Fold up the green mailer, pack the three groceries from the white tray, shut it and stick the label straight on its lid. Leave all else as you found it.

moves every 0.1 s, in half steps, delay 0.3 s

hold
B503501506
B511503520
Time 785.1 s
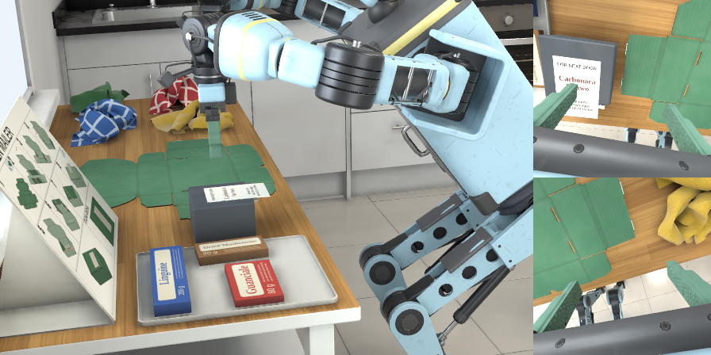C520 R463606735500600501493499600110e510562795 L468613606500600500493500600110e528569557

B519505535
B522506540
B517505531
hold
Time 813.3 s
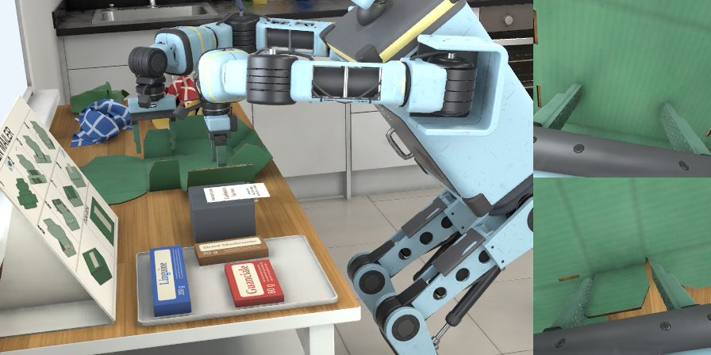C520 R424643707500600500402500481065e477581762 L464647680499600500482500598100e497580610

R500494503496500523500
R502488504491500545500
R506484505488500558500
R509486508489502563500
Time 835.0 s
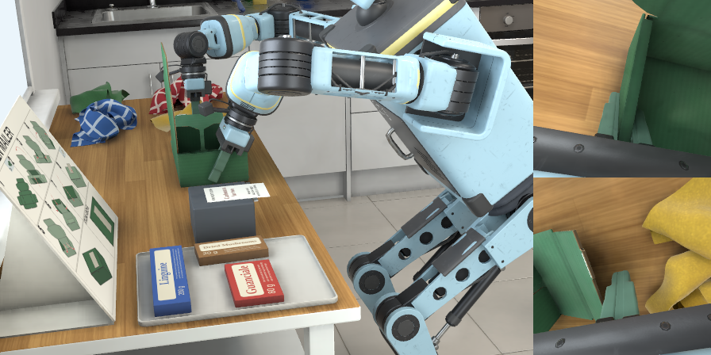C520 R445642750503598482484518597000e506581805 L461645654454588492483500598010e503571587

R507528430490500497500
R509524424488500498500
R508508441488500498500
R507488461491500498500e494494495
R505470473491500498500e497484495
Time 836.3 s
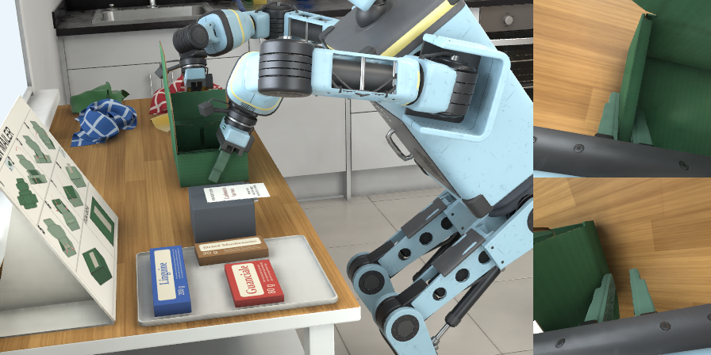C520 R449630726507591458485542589035e502580801 L461645654453588493483498599010e503571586

R505498457486500501500
R506512455494506508493
R505522463503510515500
R503526469509512521484e498490496
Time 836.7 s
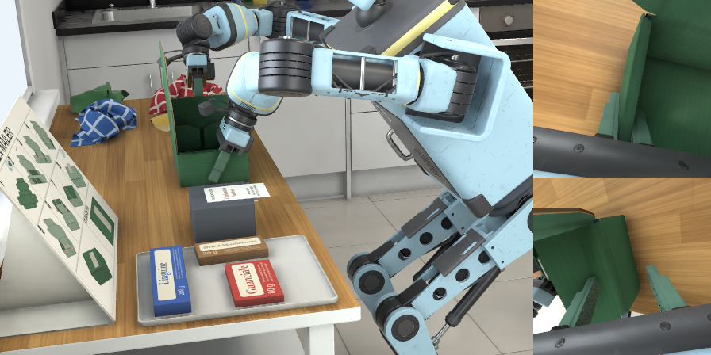C520 R450623719504584446486554583061e503581802 L461645654454588492483500599010e503571587

R502526478516512521500e497484495
R502528488522510524495
R501532493529510527500
R500536494537510531503
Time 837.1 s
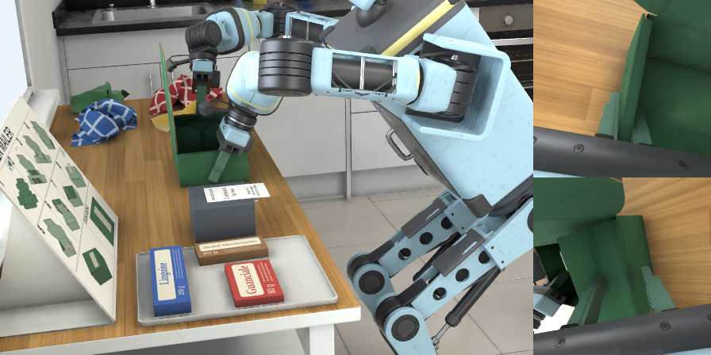C520 R451628711488586451486548587046e502579801 L461645654454588492483500598010e503570587

R500540494543508533500
R498540496544506534494
R493536502535502527500e464490456
R491532508523502516477e478494474
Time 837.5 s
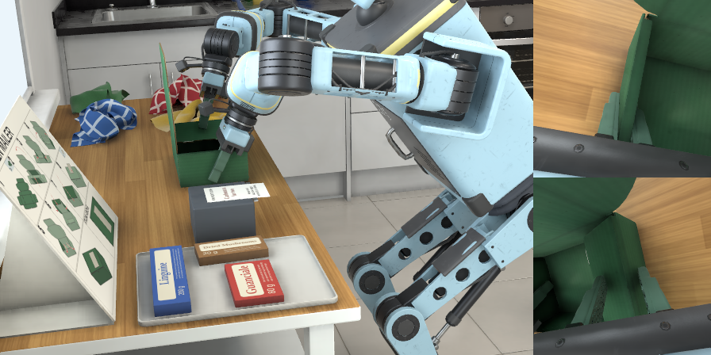C520 R452635710465590474484521596044e497576796 L461645654454588492483500598010e503571587

R491526514512500507500
R497520513504500501490
R498518512500500497490
R498514506500500497491
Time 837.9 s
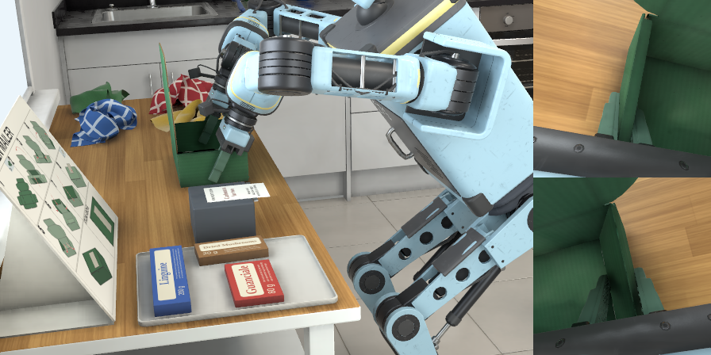C520 R450640711451587492483500599023e492575790 L461645654454588492482500598010e503571587

hold
R499510502500500497494
hold
R500512500 L498516499499502504525
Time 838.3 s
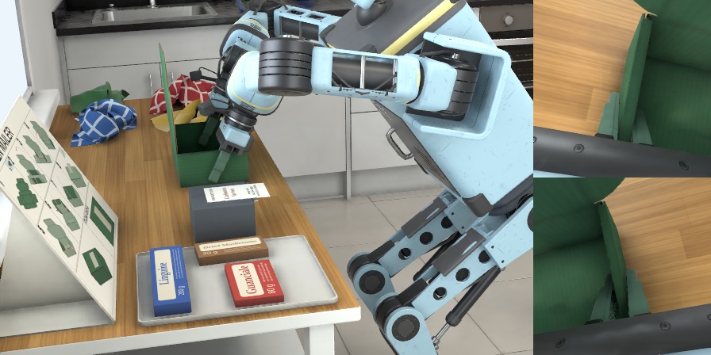C520 R450641712451587492483500599012e493575791 L461645654454588492482500598010e503571587

R498526499
R498540499
R498550499 L497516495493500505500
R500550497 L496518492486500507500
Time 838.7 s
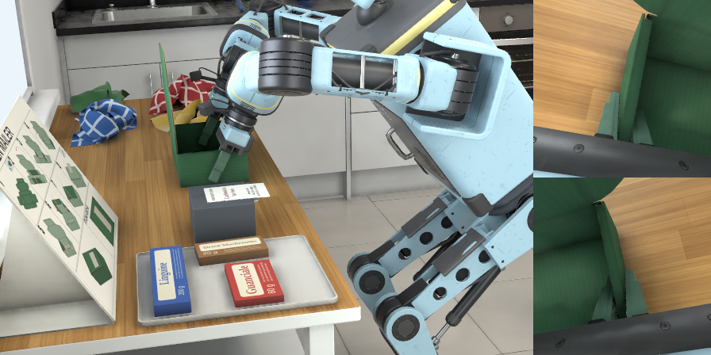C520 R450641713451587491483500598009e493576791 L461645654453588492483500598024e503571587

R501544498 L495520488479502509500
L495522488477502509500
R500528497500502497506 L495524491484502507500
R498518499 L497522495
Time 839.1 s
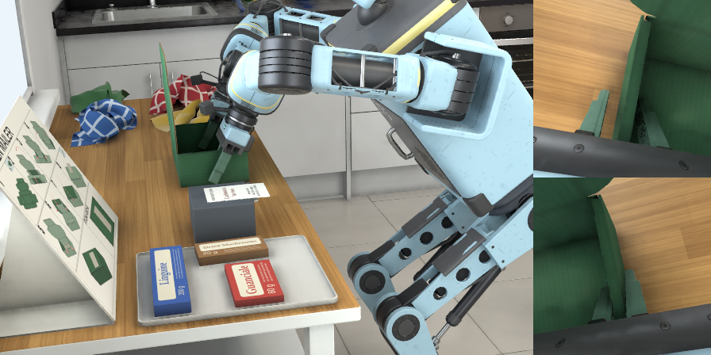C520 R450644713451587492483500599010e492578791 L461644653452587487483505598035e502569590

R497514497 L497508497502500504500
L497494500507500504500e505492491
L499492502507500504500
R498514499
